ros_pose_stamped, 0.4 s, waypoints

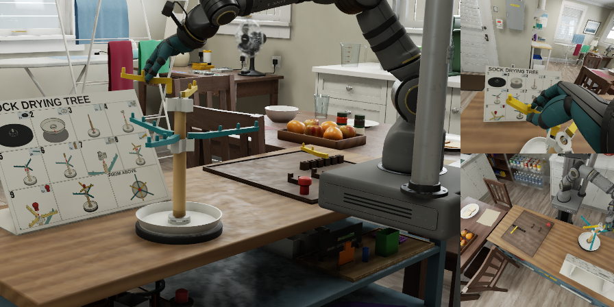R 425 447 337, 25 52 -82, 89 -46 -2, 7, tips 13 30 104, 18 49 105, 4 50 105. Base. Camera -714 1361 495, 68 -70 -21, -71 -70 2
pose: {position: {x: 0.4247, y: 0.4472, z: 0.3371}, orientation: {x: -0.815, y: -0.493, z: -0.254, w: 0.166}}
gripper: {position: 0.0069}
thumb: {thumb_x: 0.0129, thumb_y: 0.0300, thumb_z: 0.1044}
index: {index_x: 0.0182, index_y: 0.0493, index_z: 0.1050}
middle: {middle_x: 0.0040, middle_y: 0.0498, middle_z: 0.1051}
base: {forward: 0.0000, left: 0.0000, turn_left: 0.000}

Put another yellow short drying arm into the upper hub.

pose: {position: {x: 0.4251, y: 0.4455, z: 0.3348}, orientation: {x: -0.816, y: -0.492, z: -0.253, w: 0.170}}
gripper: {position: 0.0000}
thumb: {thumb_x: 0.0146, thumb_y: 0.0456, thumb_z: 0.0988}
index: {index_x: 0.0173, index_y: 0.0388, index_z: 0.1011}
middle: {middle_x: 0.0041, middle_y: 0.0440, middle_z: 0.1025}
